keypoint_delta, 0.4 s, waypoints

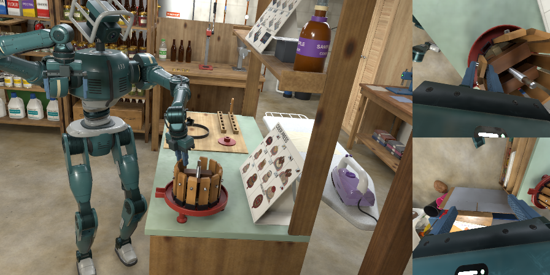R -459 389 1138, 0 100 0, 94 0 34, 110. L -35 623 1154, 16 97 18, 74 1 -67, 24. Base. Camera 798, 4 41 91, 100 -9 0

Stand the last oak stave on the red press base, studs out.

R500500500 L511465537498501491504501497 B500500500
